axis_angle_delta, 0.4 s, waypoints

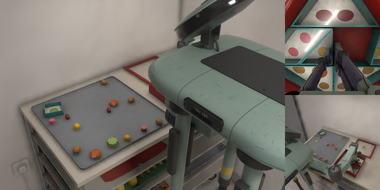R 580 -331 30, 1 -1 -100, -72 -69 0, 9. Base. Camera -371 615 868, 68 -49 -55, -59 -81 -1

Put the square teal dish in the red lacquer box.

position: 0.0 0.1 0.6; gripper: 1.3
base: 0.0 0.0 0.0
